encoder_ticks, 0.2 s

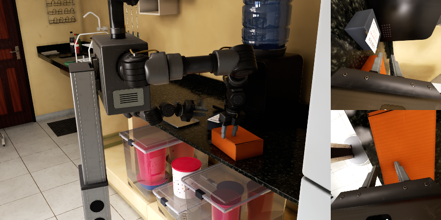R joints 94 12 -124 91 -46 8 -107, 525 -74 95, -3 20 -98, 99 12 -1, 48. L joints 11 24 -70 120 71 -32 -113, 497 151 137, 98 -6 -20, 17 -34 93, 22. Torso joints 930. Camera -165 -1418 749, 26 91 -33, 96 -29 -3
3123,2184,641,3078,1525,2141,828,48,2173,2318,1251,3416,2856,1679,758,22,930

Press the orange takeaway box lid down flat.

3113,2175,638,3042,1521,2184,814,48,2083,2248,1349,3358,2825,1797,942,22,930
